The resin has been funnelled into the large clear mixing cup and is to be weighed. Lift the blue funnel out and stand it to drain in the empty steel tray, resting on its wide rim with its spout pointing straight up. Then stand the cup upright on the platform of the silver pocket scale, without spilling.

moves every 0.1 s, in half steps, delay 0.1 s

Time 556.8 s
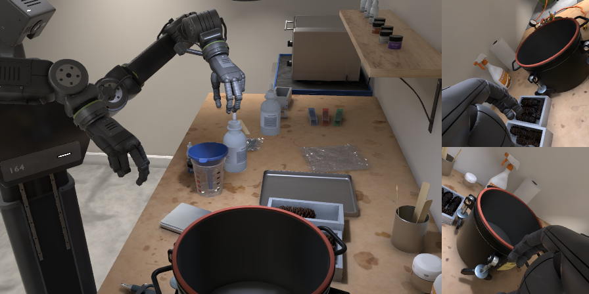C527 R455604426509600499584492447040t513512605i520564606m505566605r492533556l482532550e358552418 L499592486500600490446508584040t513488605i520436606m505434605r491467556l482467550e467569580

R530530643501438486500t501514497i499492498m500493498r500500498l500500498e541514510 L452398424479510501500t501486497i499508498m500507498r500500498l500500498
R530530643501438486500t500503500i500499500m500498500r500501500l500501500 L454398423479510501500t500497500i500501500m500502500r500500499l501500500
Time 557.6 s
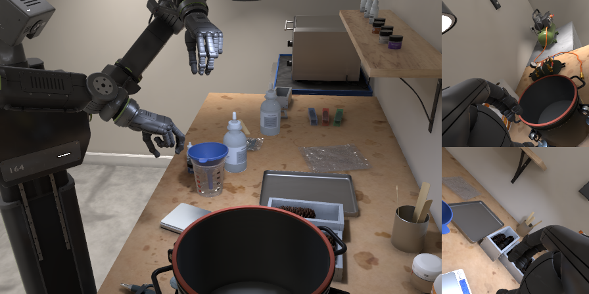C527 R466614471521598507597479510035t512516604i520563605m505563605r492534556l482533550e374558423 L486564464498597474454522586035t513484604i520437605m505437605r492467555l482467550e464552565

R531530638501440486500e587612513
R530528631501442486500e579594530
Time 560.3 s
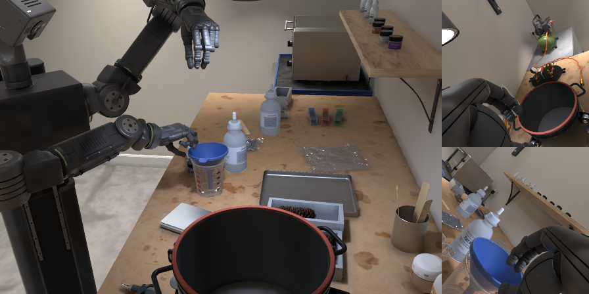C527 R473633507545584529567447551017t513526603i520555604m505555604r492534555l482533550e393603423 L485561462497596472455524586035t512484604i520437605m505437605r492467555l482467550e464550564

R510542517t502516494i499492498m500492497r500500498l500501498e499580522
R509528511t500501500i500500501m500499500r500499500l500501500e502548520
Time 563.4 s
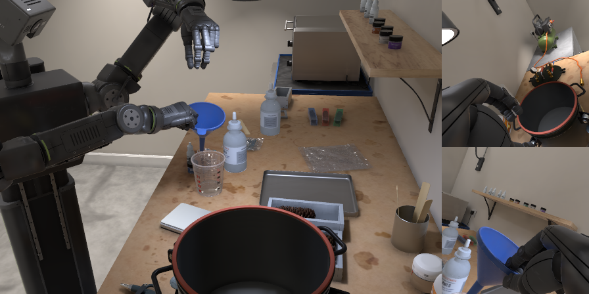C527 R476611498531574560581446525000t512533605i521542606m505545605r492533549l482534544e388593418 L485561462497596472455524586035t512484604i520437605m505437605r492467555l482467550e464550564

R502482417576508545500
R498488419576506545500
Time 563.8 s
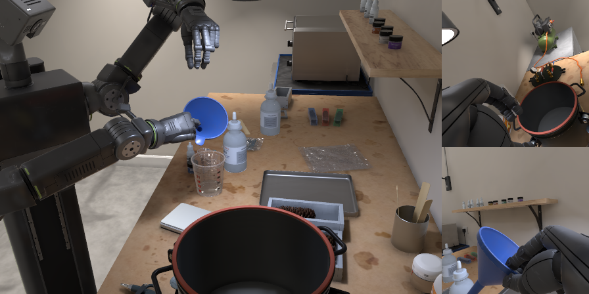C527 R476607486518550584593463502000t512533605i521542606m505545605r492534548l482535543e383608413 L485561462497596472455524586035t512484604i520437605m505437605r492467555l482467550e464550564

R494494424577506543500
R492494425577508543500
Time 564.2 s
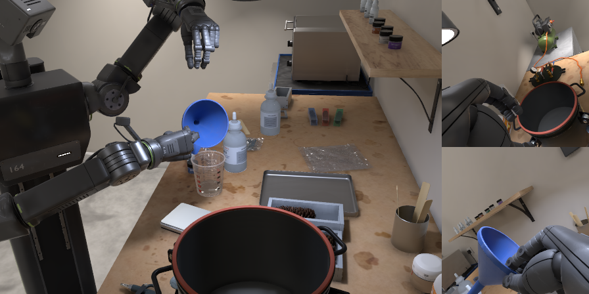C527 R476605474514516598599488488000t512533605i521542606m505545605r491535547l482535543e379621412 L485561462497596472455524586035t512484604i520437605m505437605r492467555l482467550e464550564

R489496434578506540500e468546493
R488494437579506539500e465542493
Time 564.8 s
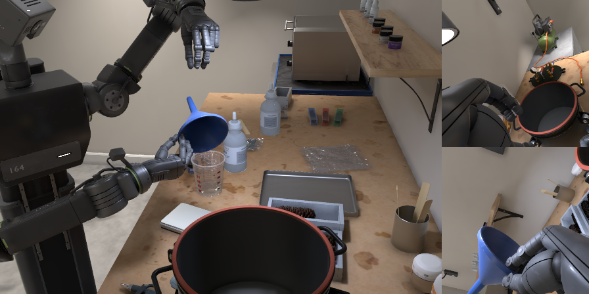C527 R474602459524460589595528487000t512533605i521543606m505545605r491535547l482535543e370631410 L485561462497596472455524586035t512484604i520437605m505437605r492467555l482467550e464550564

R482488450581506533500
R483486452580506532500
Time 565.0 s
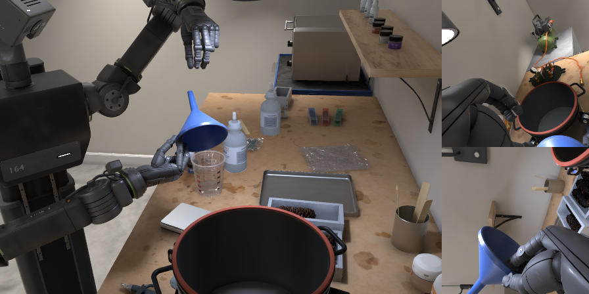C527 R473601454530444578592540493000t512533605i521543606m505545605r491536547l482535543e367634409 L485561462497596472455524586035t512484604i520437605m505437605r492467555l482467550e464550564

R484486458574506530500
R485486463565506526500
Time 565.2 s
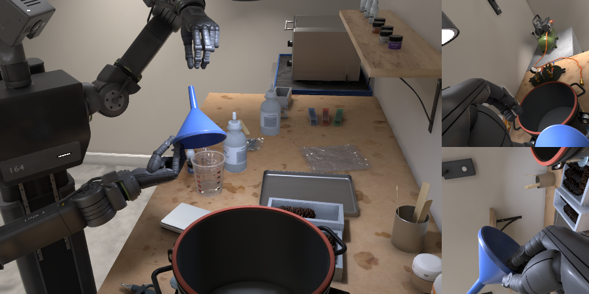C527 R472599450537432564588548501000t512533605i521543606m505545605r491536547l482535543e365636409 L485561462497596472455524586035t512484604i520437605m505437605r492467555l482467550e464550564

R488490472550504521500
R490492480536504513500
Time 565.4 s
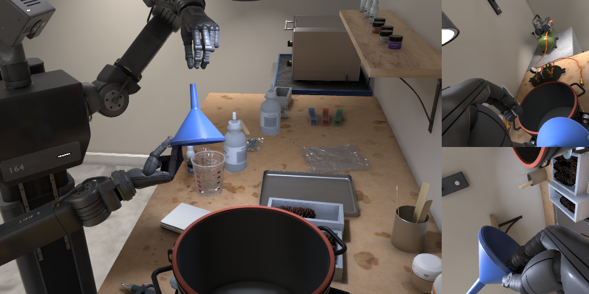C527 R472598446544424548583555510000t512533605i521543606m506545605r491536547l482535543e362636408 L485561462497596472455524586035t512484604i520437605m505437605r492467555l482467550e464550564

R494494490521502508500
hold
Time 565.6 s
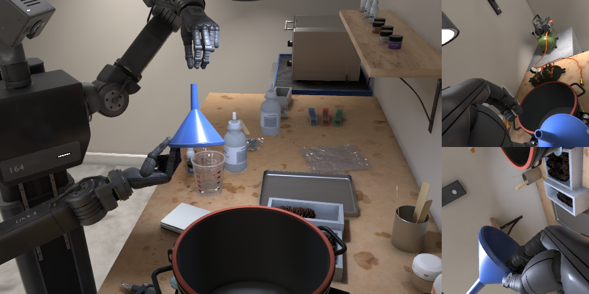C527 R471598445547422543582556513000t512533605i521543606m506545605r491536547l482535543e361636407 L485561462497596472455524586035t512484604i520437605m505437605r492467555l482467550e464550564

hold
R496498500
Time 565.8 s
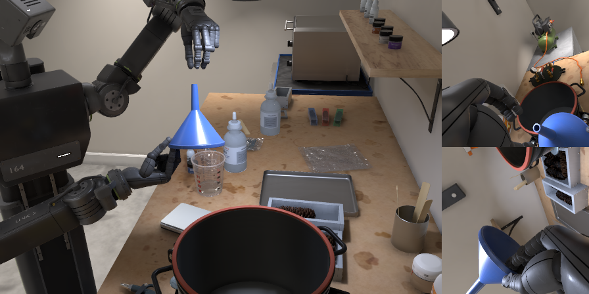C527 R471597444548422540581557514000t512533605i521543606m506545605r491536547l482535543e361636407 L485561462497596472455524586035t512484604i520437605m505437605r492467555l482467550e464550564

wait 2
L495504496497500499500t500496500i500505500m500504500
L493510492496500498500t501488498i500505499m500505499l501500499
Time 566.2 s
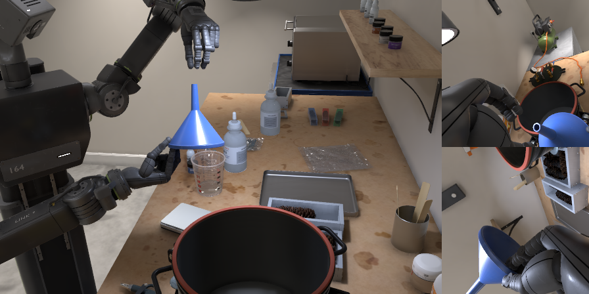C527 R471597444548422540581557515000t512533605i521543606m506545605r491536547l482535543e361636407 L485561462497596472455524586035t512484604i520437605m505437605r492467555l482467550e464550564

L492522484492498495500t500498500i500501500m500501500l501500500
L491534477491498493500t500495500i500502500m500502500
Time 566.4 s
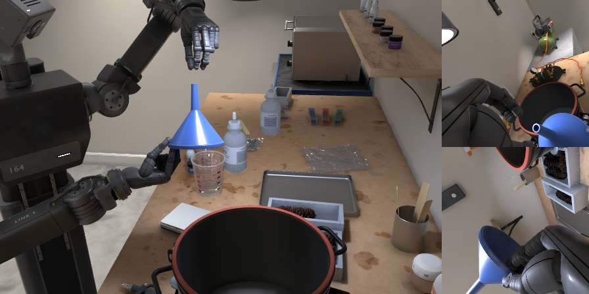C527 R471597444548422540581557515000t512533605i521543606m506545605r491536547l482535543e361636407 L485562461498596471455525586028t513481604i520440605m505440605r492467555l482467550e464551564

L491546473492498495500t501483495i499510498m500509497r500499498l500500498
L493554474493500497500t500498500i500501500m500501500r500499500l500501500
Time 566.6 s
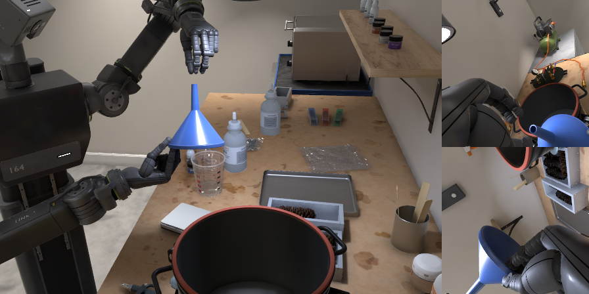C527 R471597444548422540581557515000t512533605i521543606m506545605r491536547l482535543e361636407 L485564460499595469455527585026t513479604i520440605m505440605r492467555l482467550e464551564

L495556475496500498500t500506501r500500501l500500501
L497556479l500500501
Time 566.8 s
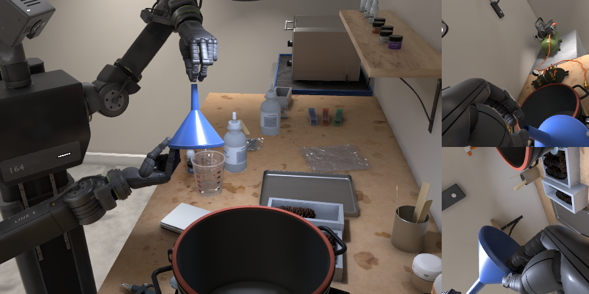C527 R471597444548422540581557515000t512533605i521543606m506545605r491536547l482535543e361636407 L484568457501595467455529584010t513468602i519446604m505446603r492466554l482467549e464551564

L497544483m500498501
L496532489e499492491
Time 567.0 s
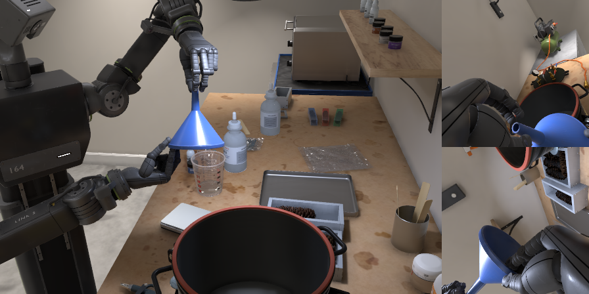C527 R471597444548422540581557514000t513533605i521543606m506545605r491536547l482535543e361636407 L484573455501594467455530584023t513478604i519442605m505442605r492466555l482467550e465551564

L496518493
hold
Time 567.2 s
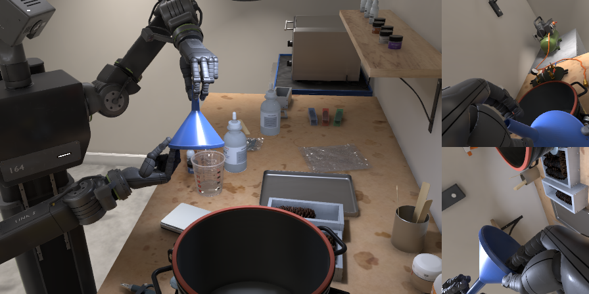C527 R471597444548422540581557515000t513533605i521543606m505545605r491536547l482535543e361636407 L484576454501594467455530584026t513480604i520441605m505441605r492466556l482467550e465551563

hold
hold
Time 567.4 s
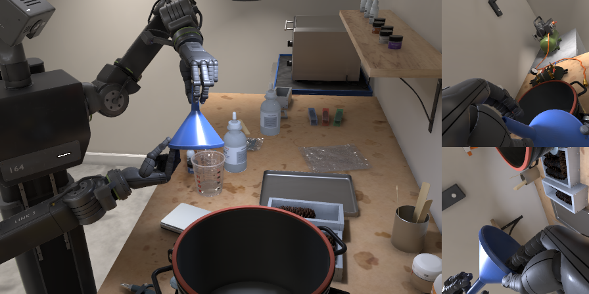C527 R471597444548422540581557515000t513533605i521543606m505545605r491536547l482535543e361636407 L484577454501594467455530584026t513480604i520441605m505441605r492466556l482467550e465550563

hold
Lt500497500i500502500m500503500
Lt500495500i500504500m500505500
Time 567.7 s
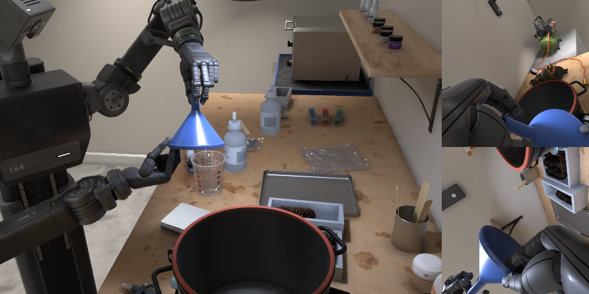C527 R471597444548422540581557515000t513533605i521543606m506545605r491536547l482535543e361636407 L484577454501594467455530584026t513480604i520441605m505441605r492466556l482467550e465550563

Lm500505500
Lt500496500i500504500m500505500
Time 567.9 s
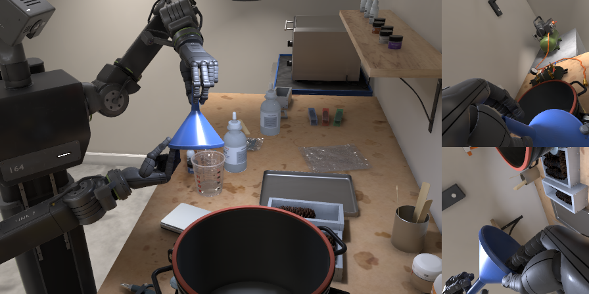C527 R471597444548422540581557515000t513533605i521543606m506545605r491536547l482535543e361636407 L484577454501594467455530584020t513477604i520444605m505444605r492466556l482467550e465550563

Lt500496500i500504500m500505500
Lt500496500i500504500m500505500
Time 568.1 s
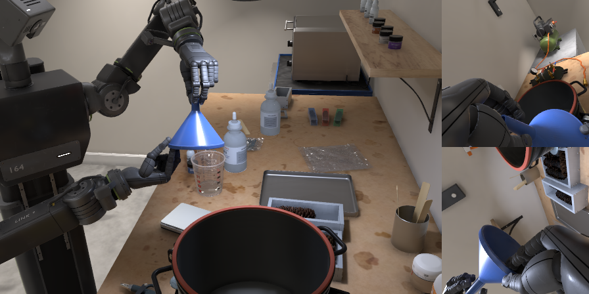C527 R471597444548422540581557515000t513533605i521543606m506545605r491536547l482535543e361636407 L484577454501594467455530584016t513475604i520446605m505447605r492466556l482467550e465550563

Lt500501500i500504500m500503500
Li500504500m500500499
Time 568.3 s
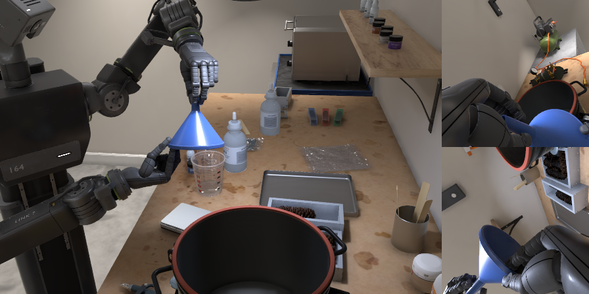C527 R471597444548422540581557514000t513533605i521543606m506545605r491536547l482535543e361636407 L484577454501594467455530584013t513474605i520448605m505449606r492466556l482467550e465550563

Li500505500
Li500505500
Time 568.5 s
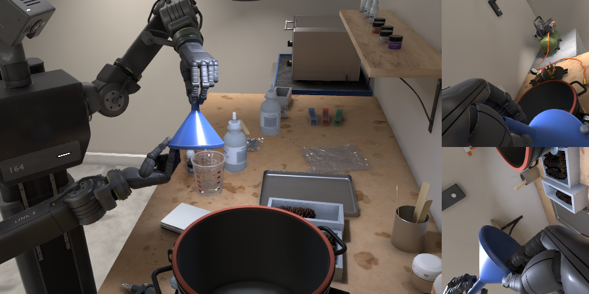C527 R471597444548422540581557515000t513533605i521543606m506545605r491536547l482535543e361636407 L484577454501594467455530584014t513476605i520450605m505449605r492466556l482467550e465550563

Lt500494499i500501500m500503500r500500499
Lt500492498i500500499m500504499r500500498l500500498
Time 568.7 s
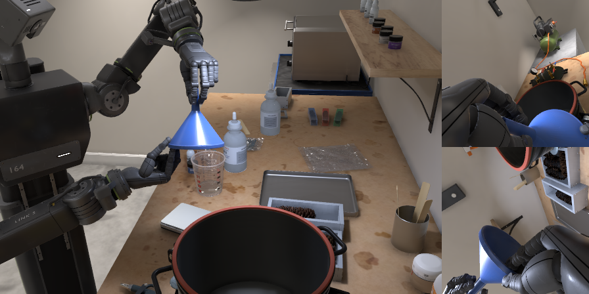C527 R471597444548422540581557514000t513533605i521543606m505545605r491536547l482535543e361636407 L484577454501594467455530584014t513477605i520452606m505449605r492466556l482467550e465550563

Lr500500497
Li499502499m500503499l501500498
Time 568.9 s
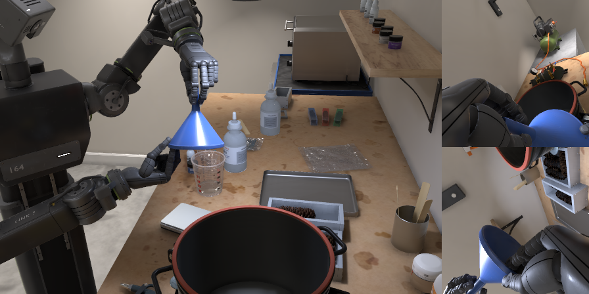C527 R471597444548422540581557515000t513533605i521543606m505545605r491536547l482535543e361636407 L484577454501594467455530584012t513475604i520451605m505449605r492466554l482467549e465550563

Li499503499m500504499r500500498l501499498
Lt501493499r500499498
Ll500500498
Lr500499498l500500498
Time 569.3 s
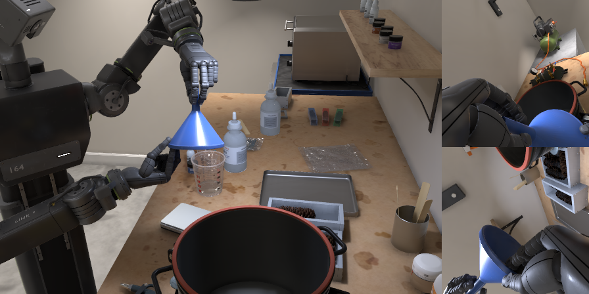C527 R471597444548422540581557515000t513533605i521543606m505545605r491536547l482535543e361636407 L484577454501594467455530584011t513474605i520451605m506449605r492466552l482466547e465550563

Lm499505498
Rt504515494i498493497m499494497
Rt501505498i499498499m500498499
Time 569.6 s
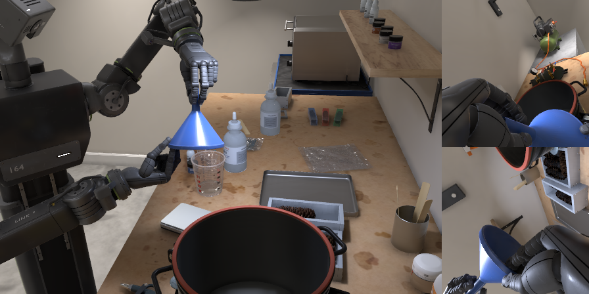C527 R471597444548422540581557515000t513533605i521543606m505545605r491536547l482535543e361636407 L484577454501594467455530584011t513474605i520451605m506449606r492465550l482466545e465550563

Rt500499500i500501500m500501500
Rt500499500
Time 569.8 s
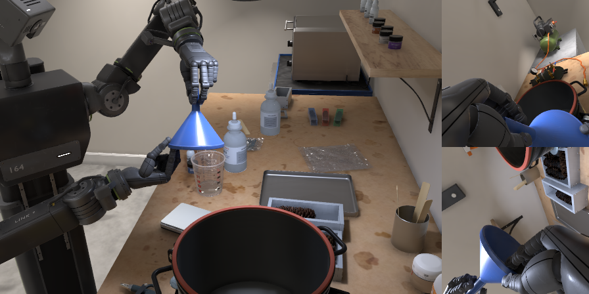C527 R471597444548422540581557515000t513533605i521543606m505545605r491536547l482535543e361636407 L484577454501594467455530584011t513474605i520451605m505450605r492465550l482466545e465550563

Rt500499500i500502500m500502500
Rt500498500i500502500m500503500
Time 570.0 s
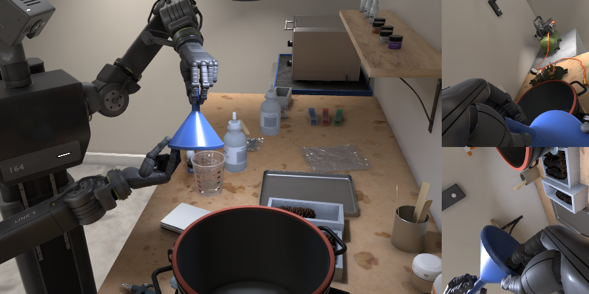C527 R471597444548422540581557514002t512531605i521544606m505546605r491536547l482535543e361636407 L484577454501594467455530584011t513474605i520451605m505450605r492465550l482466545e465550563

Rt500495500i499507500m500506500r500499501l500499501
Rt500490499i499513499m500511500r500498503l500500502
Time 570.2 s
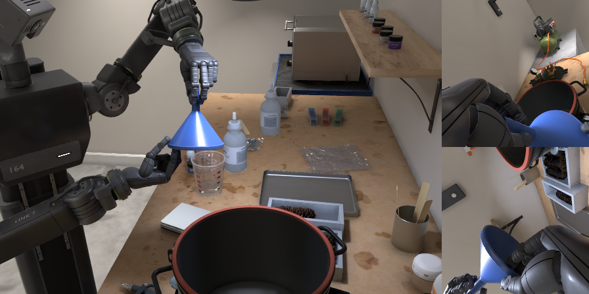C527 R471597444548422540581557515004t512530605i521546606m505548605r491536547l482535543e361636407 L484577454501594467455530584011t513474605i520451605m505450605r492465550l482466545e465550563

Rt500486499i499516499m500515500r500499505l500498504 Lt499493498r500499499l500499500
Rt500483500i500517500m500517501l500499502
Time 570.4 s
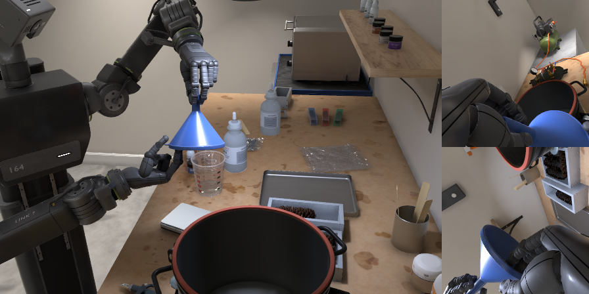C527 R471597444548422540581557515017t512524605i520553605m505554605r491534549l481535544e361636407 L484577454501594467455530584011t514474605i520451605m505450605r492465550l482466545e465550563

Rt500482500i500517500m500518500r500500502l501498503
Rt500482500i500517500m500518500r500500502l501499503
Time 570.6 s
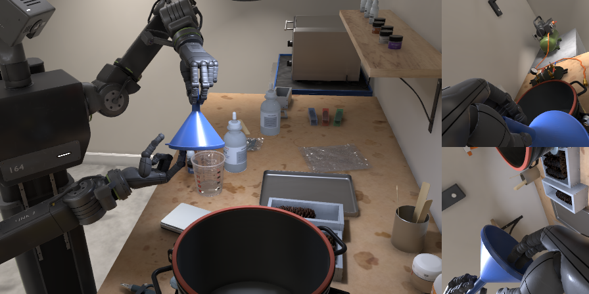C527 R471597444548422540581557515038t512514605i520564605m506565606r491534552l481533546e361636407 L484577454501594467455530584011t513474605i520451605m505450605r492464549l482466545e465550563

Rt500482500i500518500m500518500
Ri500511500m500511500r500500502
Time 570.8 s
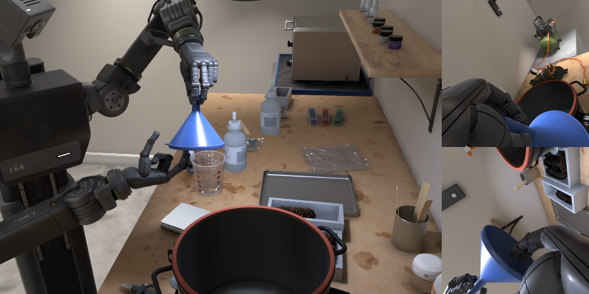C527 R471597444548422540581557515061t512503605i520575605m506577605r491534553l482532548e361636407 L484577454501594467455530584011t513474605i520451605m505450605r492464549l482466545e465550563

Ri500507500r500500502l500500501
hold
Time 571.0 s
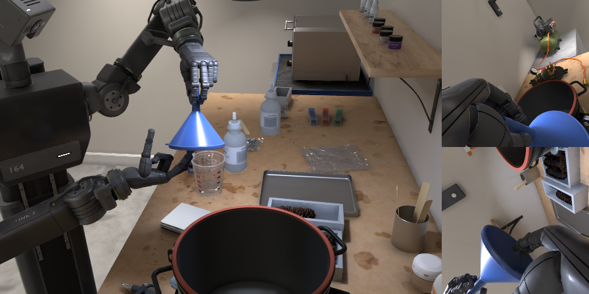C527 R471597444548422540581557515077t512494605i520583606m506584606r491534554l482532549e361636407 L484577454501594467455530584011t513474605i520451605m505450605r492464549l482466545e465550563

hold
hold
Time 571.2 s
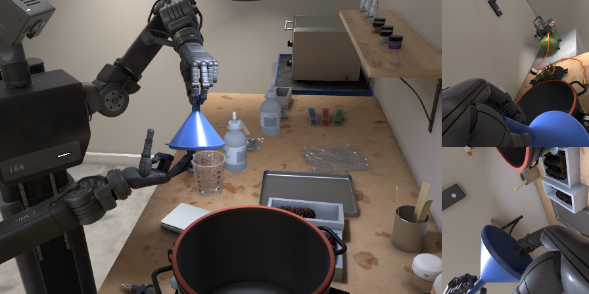C527 R471597444548422540581557515079t512493604i520586605m506585605r491534555l482532550e361636407 L484577454501594467455530584011t513474605i520451605m505450605r492464549l482466545e465550563

R496500500
hold
R495502499
R491506496
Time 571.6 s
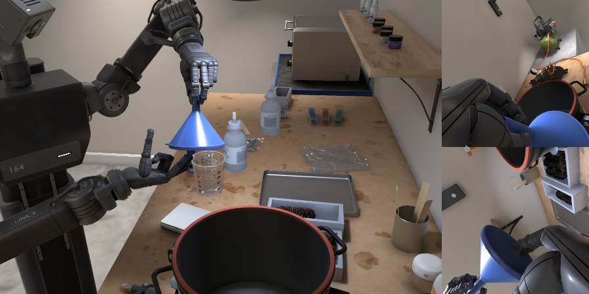C527 R471597444548422540581557515079t512493604i520586606m506585605r491534555l482532550e360636407 L484577454501594467455530584011t513474605i520451605m505450605r492464549l482466545e465550563

R485516490 L497500502
R475528482 L503504505500498500500
